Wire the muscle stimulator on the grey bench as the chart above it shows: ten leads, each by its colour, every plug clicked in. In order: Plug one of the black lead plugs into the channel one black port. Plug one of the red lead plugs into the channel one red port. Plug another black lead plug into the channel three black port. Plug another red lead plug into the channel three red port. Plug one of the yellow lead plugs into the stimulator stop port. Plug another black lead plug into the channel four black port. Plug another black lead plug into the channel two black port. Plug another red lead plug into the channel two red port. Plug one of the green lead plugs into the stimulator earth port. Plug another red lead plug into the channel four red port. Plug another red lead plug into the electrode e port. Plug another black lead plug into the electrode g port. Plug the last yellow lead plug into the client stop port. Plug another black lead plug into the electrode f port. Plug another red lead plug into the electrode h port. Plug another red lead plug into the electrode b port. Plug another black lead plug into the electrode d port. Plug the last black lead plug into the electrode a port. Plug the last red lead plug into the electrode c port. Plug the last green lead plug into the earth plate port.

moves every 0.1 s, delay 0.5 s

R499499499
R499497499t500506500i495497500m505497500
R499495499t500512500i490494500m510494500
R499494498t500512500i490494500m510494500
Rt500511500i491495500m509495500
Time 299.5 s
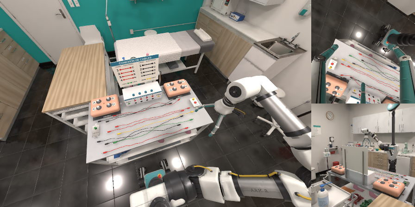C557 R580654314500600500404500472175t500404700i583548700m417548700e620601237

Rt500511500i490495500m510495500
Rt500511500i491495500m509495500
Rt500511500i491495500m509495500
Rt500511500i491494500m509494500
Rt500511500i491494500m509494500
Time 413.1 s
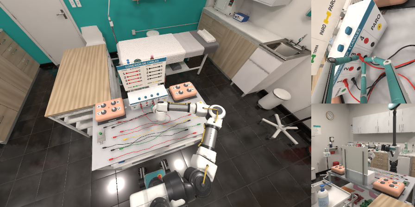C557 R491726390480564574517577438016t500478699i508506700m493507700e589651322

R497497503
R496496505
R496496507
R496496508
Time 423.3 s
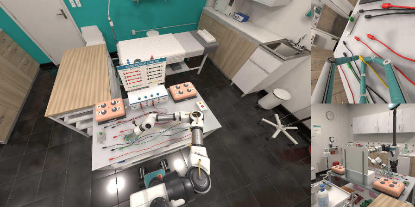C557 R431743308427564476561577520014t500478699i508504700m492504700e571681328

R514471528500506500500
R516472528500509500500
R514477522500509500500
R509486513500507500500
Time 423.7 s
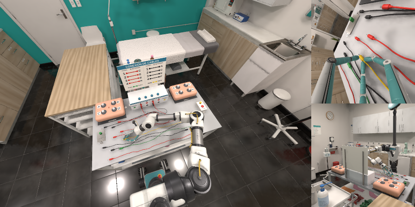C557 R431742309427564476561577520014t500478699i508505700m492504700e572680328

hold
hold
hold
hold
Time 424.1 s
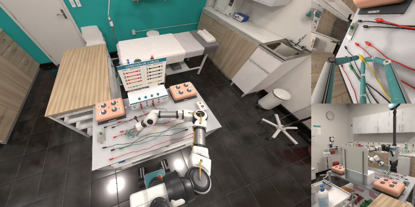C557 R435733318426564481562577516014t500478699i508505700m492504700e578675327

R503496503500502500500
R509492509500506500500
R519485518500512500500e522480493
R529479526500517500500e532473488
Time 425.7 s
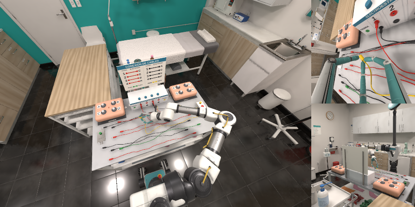C557 R469716351429564530559577474014t500478699i508506700m492504700e606655311

R552503536501526499500e514501485
R551507536501527499500e511503489
R550511537500526500500e507504492
R547516536500526500500
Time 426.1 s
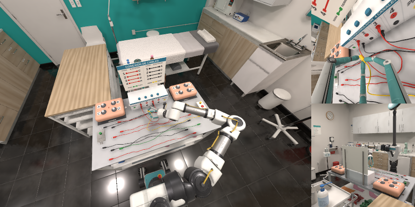C557 R487714365441564549549576458014t500478699i508506700m492504700e614655304

R544522535500523499500
R538527533500520499500
R531530529501514499500
R523530524501509500500
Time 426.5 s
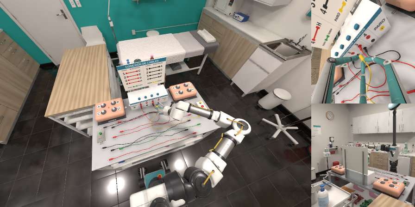C557 R505716378458564564535577446014t500478699i508506700m492504700e618655300

R516524516
R510517511
R505509505
hold
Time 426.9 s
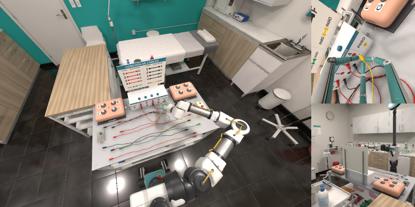C557 R520725390473565572522576439014t500478699i508506700m492504700e617658301

hold
hold
hold
R499499500501497500500
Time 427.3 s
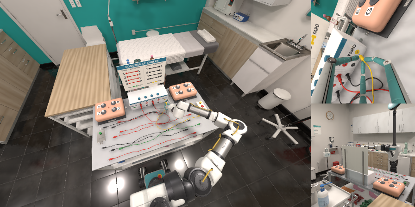C557 R524732395476564573519577439014t500478699i508506700m492504700e617660301

R499498501501495500500
R499497504502494500500
R499497506
R498499506501497500500
R497501505
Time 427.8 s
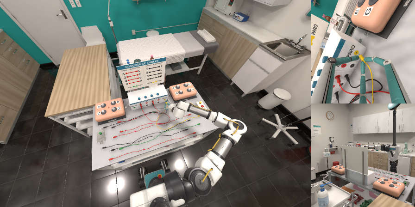C557 R524732396476564573520577439014t500478699i508506700m492504700e617661301

R496502504
R496502503
R497501503e496499504
R497499504e498497503
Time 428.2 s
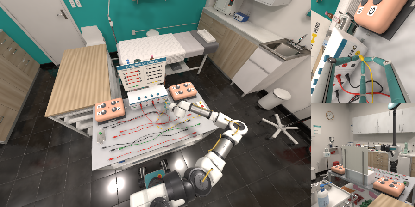C557 R524732398472563573523578442014t500478699i508506700m492504700e617661300

R497498504
R497498504
R498497503
hold
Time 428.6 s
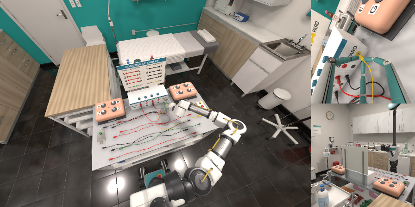C557 R523733399471563572523578442014t500478699i508506700m492504700e616661302

hold
hold
hold
hold
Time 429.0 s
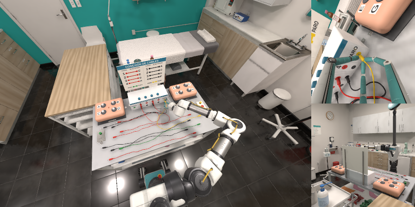C557 R522733400471563572523578441015t500478699i508507701m492505700e615660303

hold
R499497502
R498496504
R498495505
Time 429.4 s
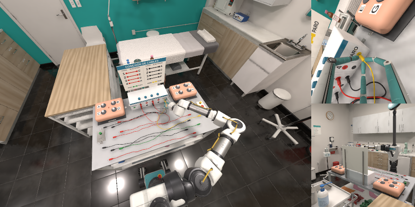C557 R522733400471563572523578441016t500478699i508508701m492506700e615660303

R497494507
R497494508
R496494508
R496494510
R495495511i492494497m510494496
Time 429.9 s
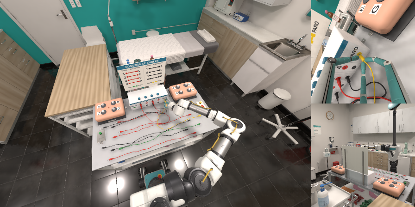C557 R522733401471563572524577441016t500478699i508508701m492507700e615660303

R495495512i493492497m506494498
R495495512i496493498
hold
hold
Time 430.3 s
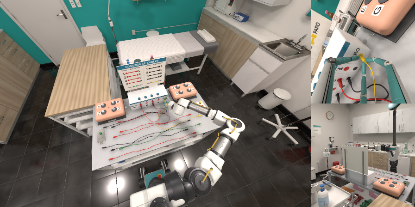C557 R522732403471563572524577441019t500478699i507511701m492509701e614659304

hold
hold
R498498506i498495499m502497499
R498498504i500499500m500499500
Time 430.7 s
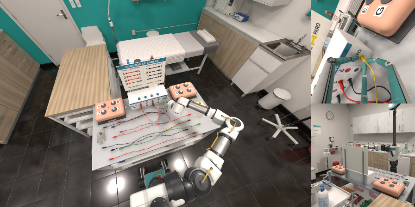C557 R521731405471564571524577441022t500478699i508514700m492512700e613659306

R499499501t500499500i501500500m499500500
R501501496t500497500i502499500m499499500
R502501492t500496500i502499500m498499500
R503499488
R503493483t500500501
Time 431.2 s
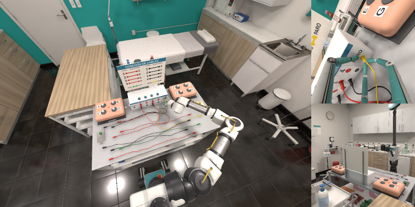C557 R521731405471564571524577441025t500479699i508516700m492514700e613659306

R502486479501499500500t500502501i505499500m496499500
R498478472500496500500t500503500i506497499m494498499e515493483
R492472464500493500500t500504499i505496499m494498499e517492480
R482470456500488500500t500503500i502496500m497498500e516492480
